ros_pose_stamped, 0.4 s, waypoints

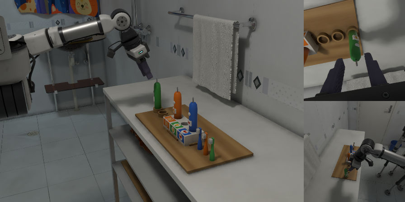R 794 127 173, 36 -14 -92, 36 93 0, 37. Camera 16 -715 507, 64 68 -36, 71 -70 -4
pose: {position: {x: 0.7939, y: 0.1269, z: 0.1729}, orientation: {x: 0.181, y: 0.964, z: -0.034, w: 0.194}}
gripper: {position: 0.0366}

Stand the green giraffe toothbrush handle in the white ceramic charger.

pose: {position: {x: 0.8317, y: 0.1110, z: 0.0995}, orientation: {x: 0.181, y: 0.963, z: -0.035, w: 0.198}}
